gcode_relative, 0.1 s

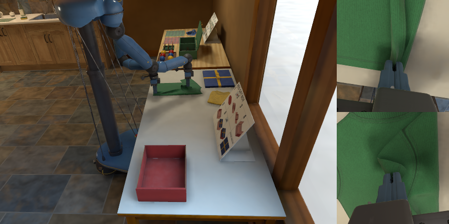R 564 3 51, 0 0 -100, -22 -98 0, 3. L 294 -1 32, 0 0 -100, -23 -97 0, 4. Base. Camera 164 -1685 974, 11 82 -56, 98 -17 -6

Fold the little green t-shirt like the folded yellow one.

T1 G91 G1 X1.7 Y2.7 Z-7.1 A0.0 B0.0 C0.0 S2.7
T2 G91 G1 X-0.4 Y0.9 Z-1.8 A0.0 B0.0 C0.0 S2.5
